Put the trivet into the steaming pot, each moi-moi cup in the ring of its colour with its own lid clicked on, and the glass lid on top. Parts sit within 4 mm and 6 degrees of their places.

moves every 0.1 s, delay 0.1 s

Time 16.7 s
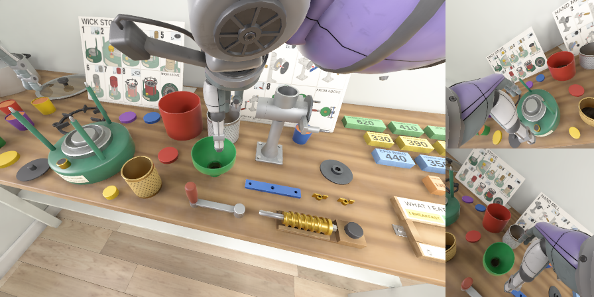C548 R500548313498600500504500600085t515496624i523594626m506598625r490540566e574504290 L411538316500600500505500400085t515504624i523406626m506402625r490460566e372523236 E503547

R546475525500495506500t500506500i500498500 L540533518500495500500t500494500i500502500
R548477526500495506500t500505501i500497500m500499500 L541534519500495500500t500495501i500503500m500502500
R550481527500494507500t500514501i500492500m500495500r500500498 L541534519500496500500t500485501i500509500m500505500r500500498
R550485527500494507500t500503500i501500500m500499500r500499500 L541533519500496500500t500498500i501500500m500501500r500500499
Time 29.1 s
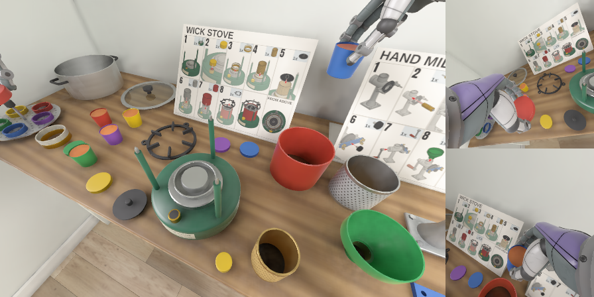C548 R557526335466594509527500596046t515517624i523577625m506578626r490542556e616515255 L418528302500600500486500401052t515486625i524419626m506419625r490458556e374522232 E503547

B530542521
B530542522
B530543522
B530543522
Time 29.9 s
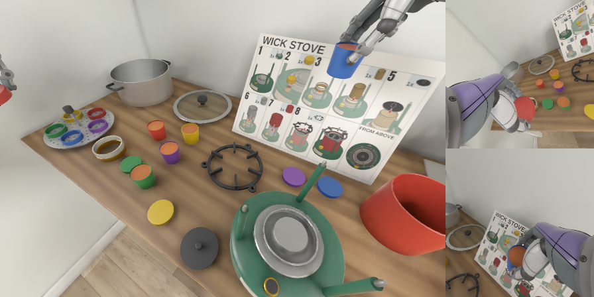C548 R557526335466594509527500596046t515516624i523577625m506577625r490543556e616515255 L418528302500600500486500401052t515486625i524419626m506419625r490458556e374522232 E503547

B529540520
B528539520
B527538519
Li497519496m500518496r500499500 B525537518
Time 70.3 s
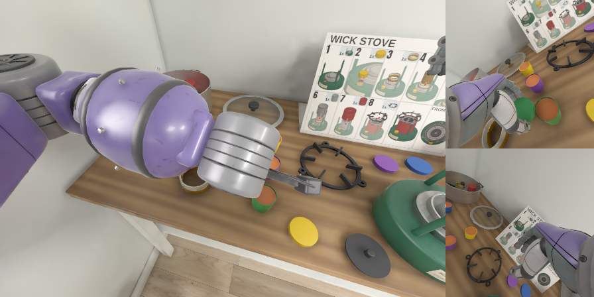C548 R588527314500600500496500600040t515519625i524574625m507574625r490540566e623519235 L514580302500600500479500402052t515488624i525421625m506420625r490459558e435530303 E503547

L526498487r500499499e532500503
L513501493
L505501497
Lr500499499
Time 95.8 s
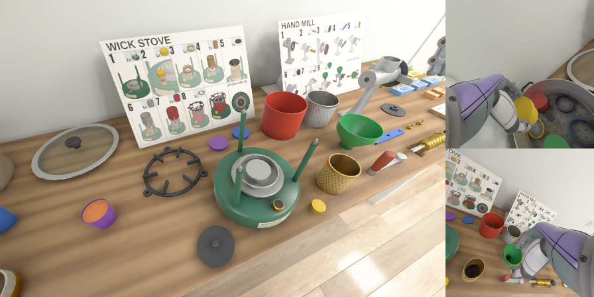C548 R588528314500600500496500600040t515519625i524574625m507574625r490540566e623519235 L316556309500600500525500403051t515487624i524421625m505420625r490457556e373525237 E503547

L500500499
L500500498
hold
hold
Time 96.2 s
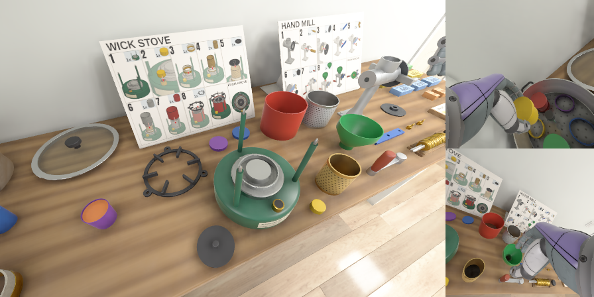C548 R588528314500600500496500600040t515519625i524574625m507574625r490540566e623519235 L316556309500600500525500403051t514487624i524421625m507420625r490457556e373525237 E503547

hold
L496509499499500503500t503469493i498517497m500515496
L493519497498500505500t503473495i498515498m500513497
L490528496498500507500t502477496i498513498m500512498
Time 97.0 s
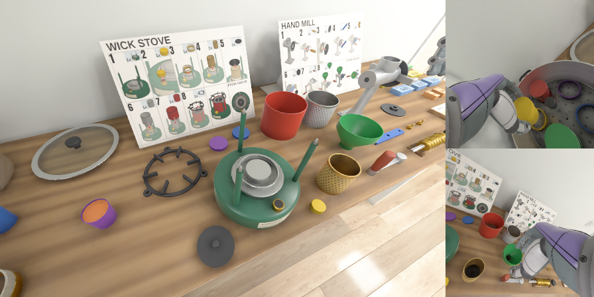C548 R588528314500600500496500600040t515519625i524574625m507574625r490540566e623519235 L311570307490599498525500403053t515488624i524421625m507420626r490457556e372526233 E503547

L500519500
L500514500
L500511500
L500507500
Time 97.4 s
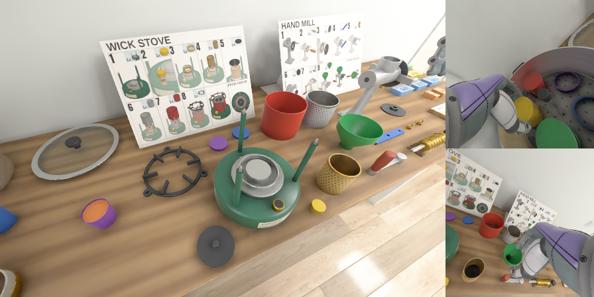C548 R588528314500600500496500600040t515519625i524574625m507574625r490540566e623519235 L311580307490599498525500403053t515488624i523421625m506420626r490457556e372527233 E503547

L500502500499500501500
hold
L501500500500500500500
hold
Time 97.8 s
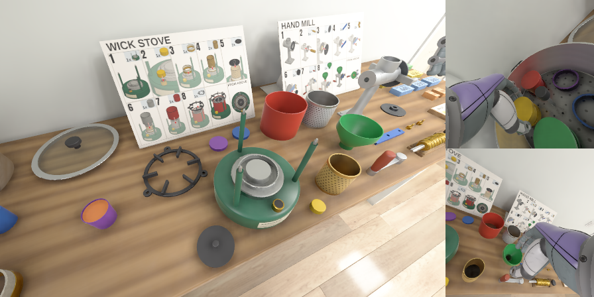C548 R588528314500600500496500600040t515519625i524574625m507574625r490540566e623519235 L311581307489599497525500403053t515488624i523420625m506420626r490457556e372527233 E503547

hold
hold
Lt498508499i500494500m500495500
Lt498509499
Lt498510500i500493500m501494500
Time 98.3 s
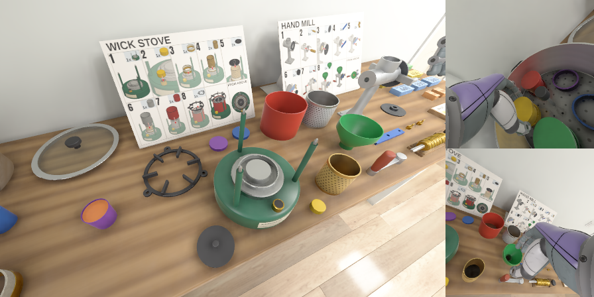C548 R588528314500600500496500600040t515519625i524574625m507574625r490540566e623519235 L311581307490599498525500403057t514490624i523418625m506418626r490457556e372527233 E503547

Lt499505500
Lt500501500i499499500m499499500
Lt501496500i499501500m498501500
Lt501495500i498501500
Li499501500m498501499
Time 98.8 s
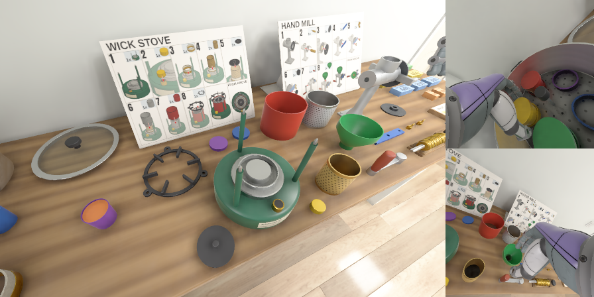C548 R588528314500600500496500600040t515519625i524574625m507574625r490540566e623519235 L311581307490599498525500403068t513496624i523413625m506414626r490457556e372527233 E503547

Li499501500
Lt500499501m499500500
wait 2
Lt500499500 E502500
E519500
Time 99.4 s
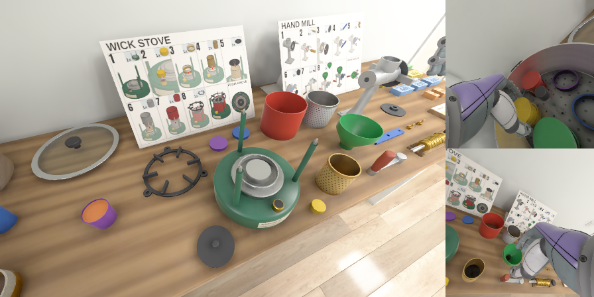C548 R588528314500600500496500600040t515519625i524574625m507574625r490540566e623519235 L311581307490599498525500403063t514492625i521415625m504414625r490457556e372527233 E503547

E549501
E581502
E601503
E599503
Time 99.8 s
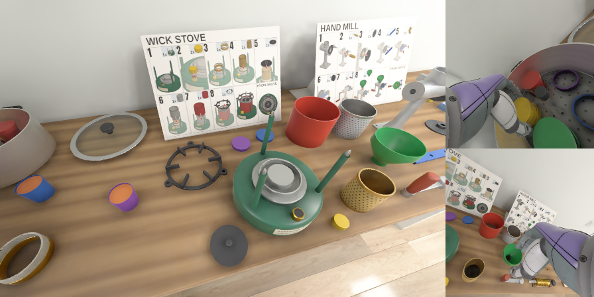C548 R603527293500600500517500599040t515519625i524574625m507574625r490540566e621519210 L331581344489599500505500400062t514491624i521415625m504414625r490457556e375527259 E514548

E576502
hold
hold
hold
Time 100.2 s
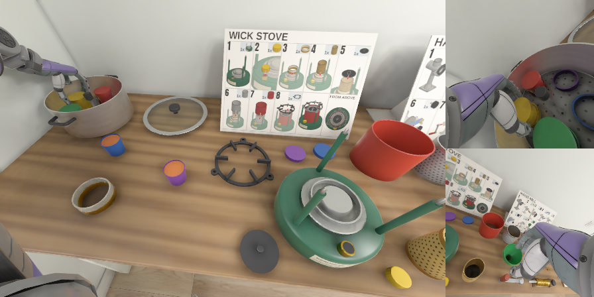C549 R618527259500600500546500589040t515519625i524574625m507574625r490540566e609519173 L374581389490599503474500403062t514491624i521415625m504414625r490457556e390527295 E532548

hold
hold
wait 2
L503490500500502500500
L508479498500505500500
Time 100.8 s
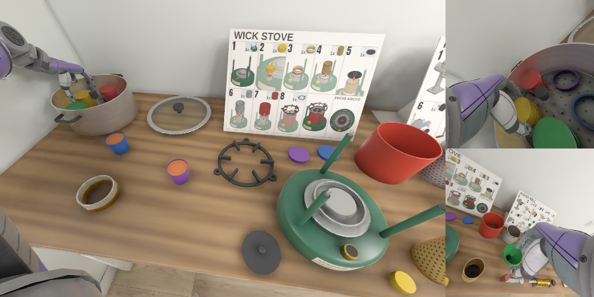C549 R618527257500600500547500588040t515519625i524574625m507574625r490540566e609519172 L376581391490599503473500404062t514491624i521415625m504414625r490457556e391527296 E533548

L521471494499507499500
L533472491499509498500
L544478488499510496500
L551487487498510495500
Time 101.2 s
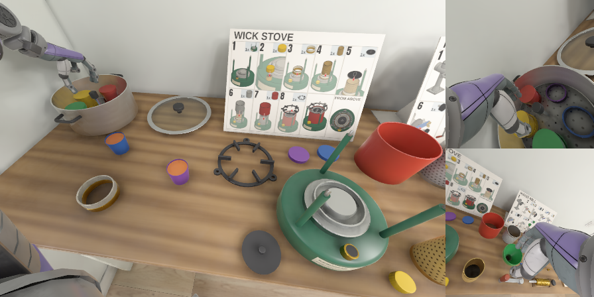C549 R618527257500600500547500588040t515519625i524574625m507574625r490540566e609519172 L386570388492600503462500408062t514491624i521415625m504414625r490457556e389525293 E533548

L553495486497510495500
L554498486497510495500
L553500486498510496500
L553500486499511498500
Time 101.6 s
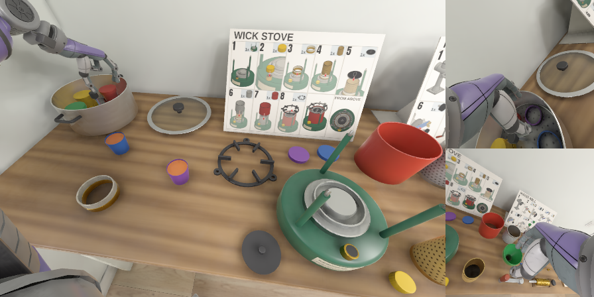C549 R618527257500600500547500588040t515519625i524574625m507574625r490540566e609519172 L409567382499600501449500414062t514491624i521415625m504414625r490457556e387523289 E533548

L553500486499511499500
L555500485499511499500
L555500485500510499500
L555501486500510499500
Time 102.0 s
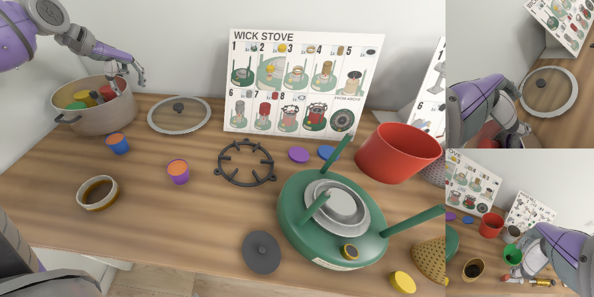C549 R618527257500600500547500588040t515519625i524574625m507574625r490540566e609519172 L431567376499600500436500423062t514491624i521415625m504414625r490457556e387523290 E533548

L554501486500510500500
L555501486499511500500
L555500486500511500500
L556501486500511499500
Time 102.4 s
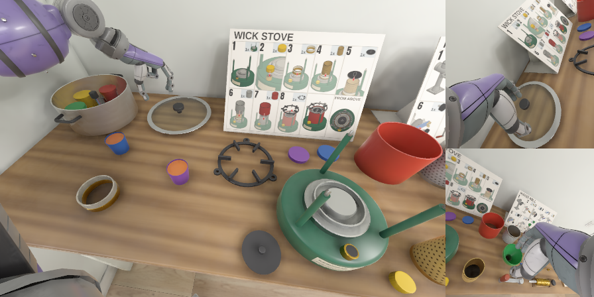C549 R618527257500600500547500588040t515519625i524574625m507574625r490540566e609519172 L454568370499600500425499433062t514491624i521415625m504414625r490457556e390524295 E533548

L554502485500510499500
L553503485500510500500
L554503485500510500500e523507526
L555504486500510499500
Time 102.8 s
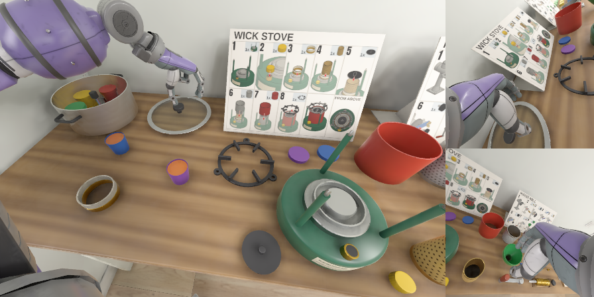C549 R618527257500600500547500588040t515519625i524574625m507574625r490540566e609519172 L477569363499600500416500445062t514491624i521415625m504414625r490457556e397528304 E533548

L555505486500511499500
L554508486500511500500
L553507486500510500500
L554507486500510500500e537506523
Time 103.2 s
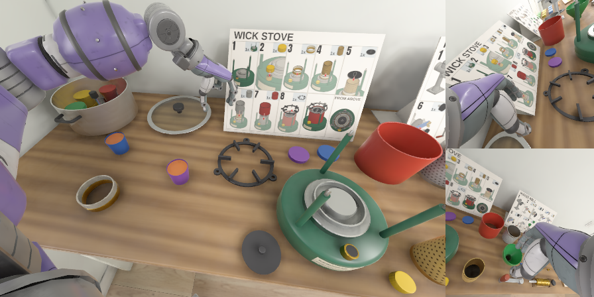C549 R618527257500600500547500588040t515519625i524574625m507574625r490540566e609519172 L499571357500600500409500459062t514491624i521415625m504414625r490457556e409532315 E533548

L554508486500510500500
L554508485500510499500
L554509485500510499500
L553508486500510500500
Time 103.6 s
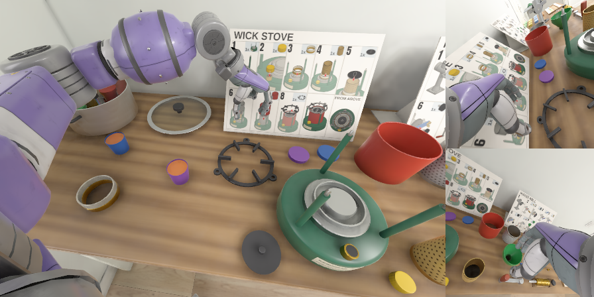C549 R618527257500600500547500588040t515519625i524574625m507574625r490540566e609519172 L522574351500600500404500472062t514491624i521415625m504414625r490457556e426535323 E533548

L553508486500511500500
L553507486500510500500e547504508
L553508486500510499500e549503505
L553507486501510499500e550502502
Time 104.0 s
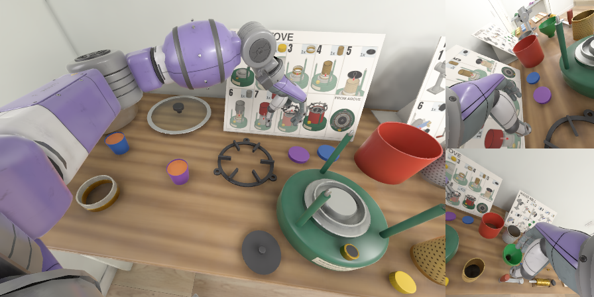C549 R618527257500600500547500588040t515519625i524574625m507574625r490540566e609519172 L544577345499600499401499487062t514491624i521415625m504414626r490457556e446538328 E533548

L554509486501510499500
L553510486500510499500
L550512486500510500500
L545514488501509500500
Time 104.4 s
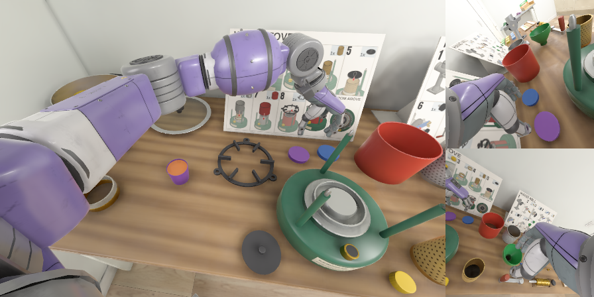C549 R618527257500600500547500588040t515519625i524574625m507574625r490540566e609519172 L567581339500600499400500502062t514491624i521415625m504414625r490457556e468540327 E533548

L534516491501507499500
L520516495500505499500
L509510498
hold
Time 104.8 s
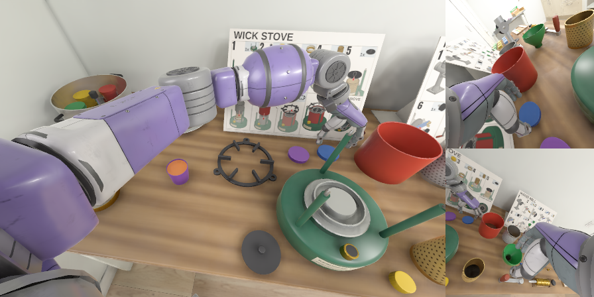C549 R618527257500600500547500588040t515519625i524574625m507574625r490540566e609519172 L579588335500600499401500512062t514491624i521415625m504414626r490457556e484543322 E533548

L500500500
hold
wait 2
L500500501
L500500502
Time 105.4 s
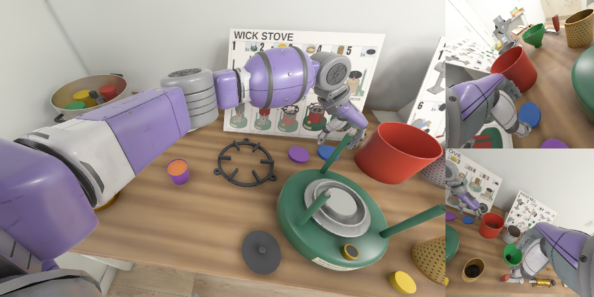C549 R618527257500600500547500588040t515519625i524574625m507574625r490540566e609519172 L579588335500600500401500512062t514491624i521415625m504414626r490457556e485543322 E533548

hold
hold
hold
L500510499500499500500t501505500i503496500m502496500r500503510
L500519499500497500500
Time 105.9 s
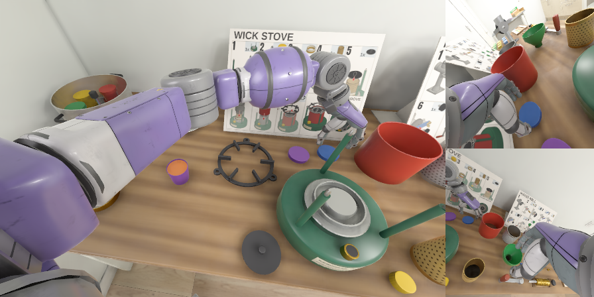C549 R618527257500600500547500588040t515519625i524574625m507574625r490540566e609519172 L579588335500600500401500512062t514491624i521415625m504414626r490457556e485543322 E533548

L500523499i502496500
L500517499
L500510500
hold
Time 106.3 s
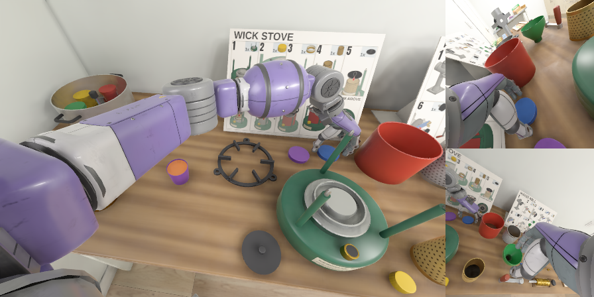C549 R618527257500600500547500588040t515519625i524574625m507574625r490540566e609519172 L579596335500600500400500509070t515496624i524410625m506411625r490460566e484547321 E533548

hold
L500500500500501500500t500497500i500503500m500503500
L500500500500503500500t500492500i500509500m500508500
Lt500488500i500513500m500512500
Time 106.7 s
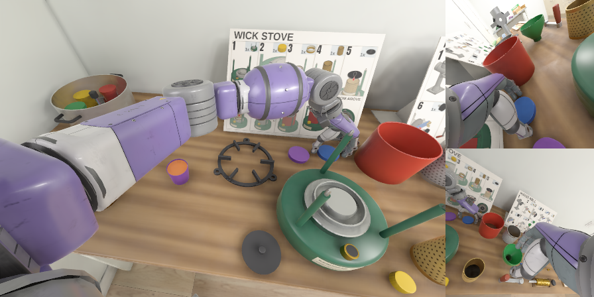C549 R618527257500600500547500588040t515519625i524574625m507574625r490540566e609519172 L579597335500600500400500510070t515496624i524411625m506411625r490460566e484548321 E533548

Lt500489500i500512500m500512500
Lt500501500i500501500m500504500
Lt501487499i499505500m500503499r500499499
Lt502472495i498511498m500509497r500500497
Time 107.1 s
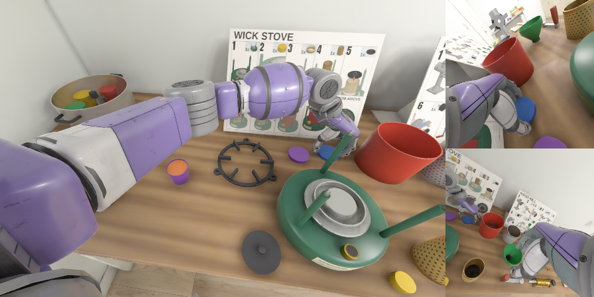C549 R618527257500600500547500588040t515519625i524574625m507574625r490540566e609519172 L580597335500600500401500512055t514490625i524420625m506421626r490460566e485548320 E533548

Lt503462491i498517497m500514495
L499499500m500515496r500500497e498496502
L493492500t504463490i499521496m500518495r500500497
L485483500500498500500
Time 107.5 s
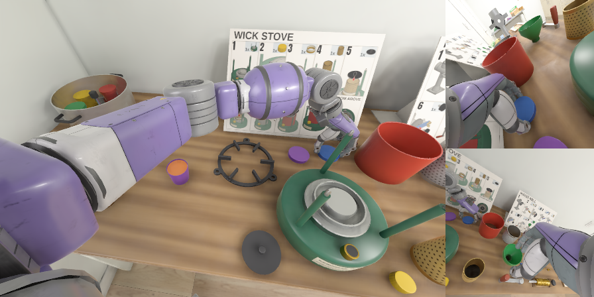C549 R618527257500600500547500588040t515519625i524574625m507574625r490540566e609519172 L579596335500600500401500512052t514487624i524419625m506420625r490460563e485547321 E533548

L471479501500496500500r500500497
L458481502500495500500
L449485502500495500500r500499497
L445488502500495500500e443493508
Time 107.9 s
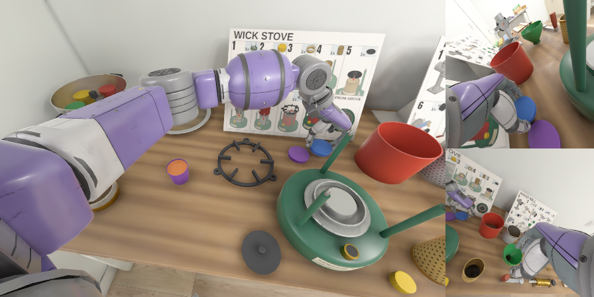C549 R618527257500600500547500588040t515519625i524574625m507574625r490540566e609519172 L568589336500600500400500507052t515487624i525420625m506421625r490460559e472544326 E533548

L445491502499495501500
L443492502499495501500i497521496r500499499
L443493501499495501500
L445492502499495500500
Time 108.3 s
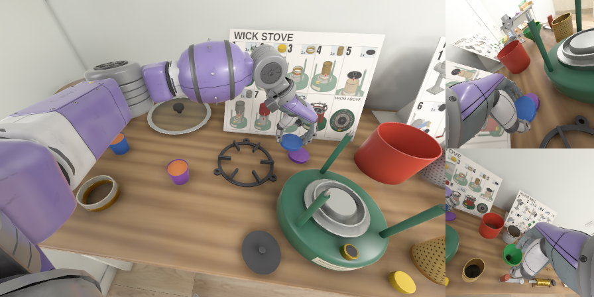C549 R618527257500600500547500588040t515519625i524574625m507574625r490540566e609519172 L545585337500600500400500499052t515487624i525420625m506421625r490459557e448542328 E533548

L444493502499495500500r500499499
L443493502500495500500
L443493501500495501500e450486480
L444493502499495501500e451484476
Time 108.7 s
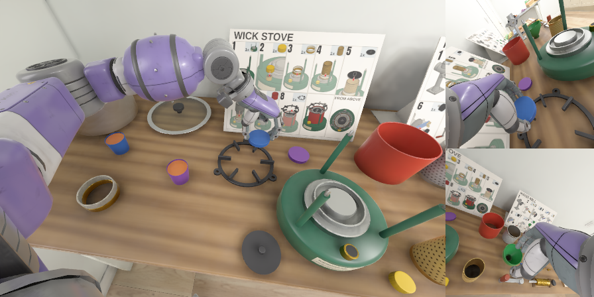C549 R618527257500600500547500588040t515519625i524574625m507574625r490540566e609519172 L522582337501600500400501492052t515487624i524420625m506421625r490457556e425539322 E533548

L445495502499495500500e453483472
L444496502500495500500
L443497502500495501500
L444497502499495501500
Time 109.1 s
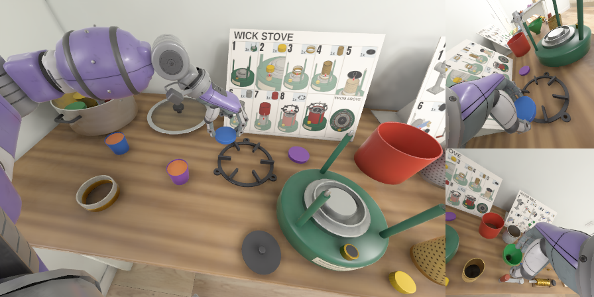C549 R618527257500600500547500588040t515519625i524574625m507574625r490540566e609519172 L498579338501600501401501484052t515487624i524420625m506421625r490457556e404532311 E533548

L444498502499495500500
L444499502500495500500
L443500502500495501500
L443500502500495501500
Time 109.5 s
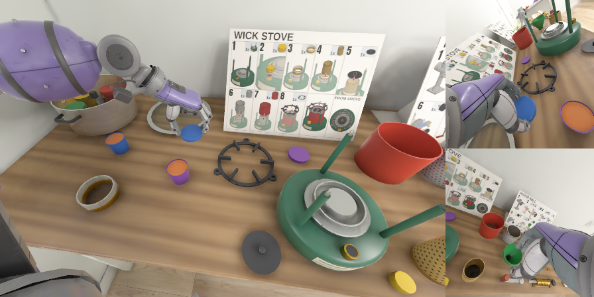C549 R618527257500600500547500588040t515519625i524574625m507574625r490540566e609519172 L475578339501600500403501477052t515487624i524420625m506421625r490457556e390525294 E533548

L444500502499495500500
L444500502499495500500e486490465
L445500502500495501500e489494468
L444500502500494501500e491496470
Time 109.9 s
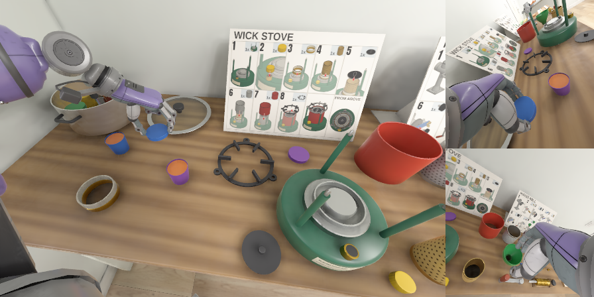C549 R618527257500600500547500588040t515519625i524574625m507574625r490540566e609519172 L451578340501600500405501470052t515487624i524420625m506421625r490457556e382519279 E533548

L446501501500495500500
L449500501500495500500
L460500501
L471500501499497501500
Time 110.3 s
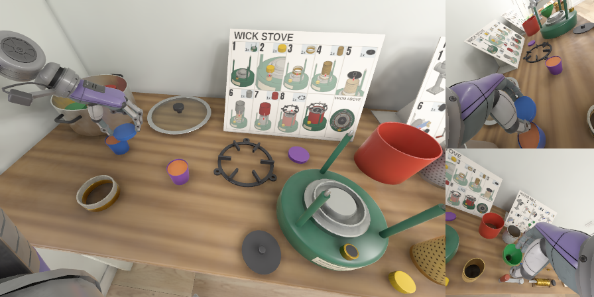C549 R618527257500600500547500588040t515519625i524574625m507574625r490540566e609519172 L429578341501600500407501463052t515487624i524420625m506421625r490457556e379517267 E533548

L485500501
hold
hold
hold
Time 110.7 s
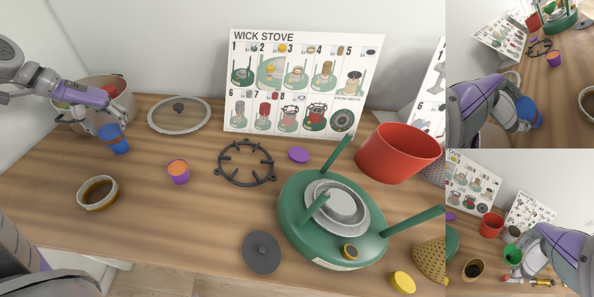C549 R618527257500600500547500588040t515519625i524574625m507574625r490540566e609519172 L421578341500600500408500461052t515487624i524420625m506421625r490457556e378517265 E533548

hold
L499507501
L498513502
L499515502
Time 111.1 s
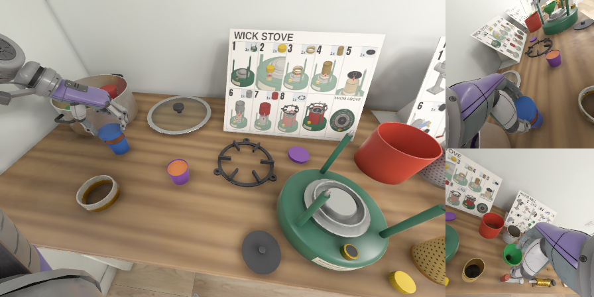C549 R618527257500600500547500588040t515519625i524574625m507574625r490540566e609519172 L421579341500600500408500461052t515487624i524420625m506421625r490457556e378517266 E533548

L500512501
L500510500
L500507500
Lt505463490m500517496
